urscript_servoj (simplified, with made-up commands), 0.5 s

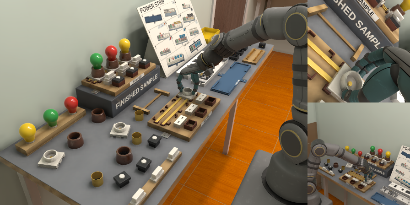R joints 37 11 3 114 41 30 -64, 462 -190 45, 0 1 -100, 100 -2 0, 32, tips 14 16 105, 21 60 105, 6 61 106. Torso joints 411. Base. Camera 92 645 578, 44 -71 -54, -85 -52 0
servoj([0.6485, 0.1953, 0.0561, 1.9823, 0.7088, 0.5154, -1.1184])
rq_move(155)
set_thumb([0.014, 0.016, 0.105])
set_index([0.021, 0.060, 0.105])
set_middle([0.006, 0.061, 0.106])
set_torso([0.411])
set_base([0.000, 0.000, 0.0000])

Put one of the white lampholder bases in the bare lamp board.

servoj([0.6356, 0.1758, 0.0476, 1.9690, 0.6736, 0.5390, -1.0725])
rq_move(122)
set_thumb([0.014, 0.012, 0.105])
set_index([0.020, 0.065, 0.106])
set_middle([0.006, 0.065, 0.106])
set_base([0.000, 0.000, -0.0002])
